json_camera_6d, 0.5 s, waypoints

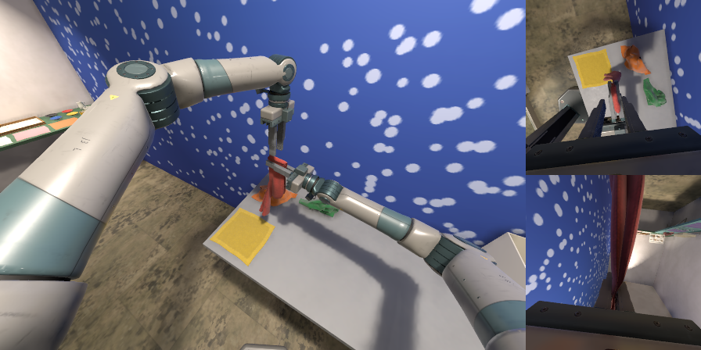R 30 -52 722, -79 -44 44, -62 51 -60, 8. L 50 -96 656, 1 76 66, 61 -52 59, 37. Base. Head 3 40. Camera 852, 0 -76 -65
{"right": {"position": [0.030, -0.052, 0.722], "rotation": [-0.042, 0.744, 0.667, -0.615, 0.507, -0.604], "gripper": 0.008}, "left": {"position": [0.050, -0.096, 0.656], "rotation": [-0.791, -0.397, 0.465, 0.612, -0.521, 0.595], "gripper": 0.037}, "base": [0.000, 0.000, 0.000], "head": [0.052, 0.701]}

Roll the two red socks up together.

{"right": {"position": [0.029, -0.052, 0.723], "rotation": [-0.040, 0.744, 0.667, -0.616, 0.507, -0.603], "gripper": 0.005}, "left": {"position": [0.017, -0.088, 0.632], "rotation": [-0.791, -0.396, 0.466, 0.596, -0.669, 0.443], "gripper": 0.069}, "base": [0.000, 0.000, 0.000], "head": [0.051, 0.702]}
